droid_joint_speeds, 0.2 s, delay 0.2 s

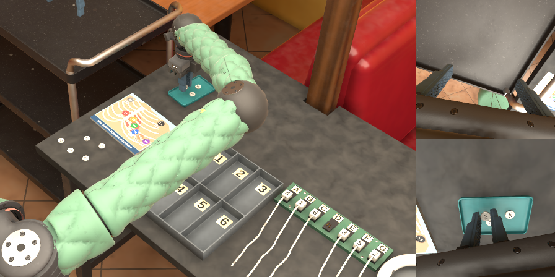R joints 107 21 -117 81 -70 72 -34, 898 -43 832, 0 0 -100, 100 -5 0, 18. L joints 107 52 -95 94 101 -97 42, 818 342 1002, 0 0 -100, 0 -100 0, 110. Torso joints 496. Camera -418 -920 2204, 60 36 -71, 55 -83 5

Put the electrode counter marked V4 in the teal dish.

[-0.04, -0.01, -0.01, 0.00, -0.02, -0.03, 0.01, 0.85, 0.00, 0.00, 0.00, 0.00, 0.00, 0.00, 0.00, 0.00, 0.000]
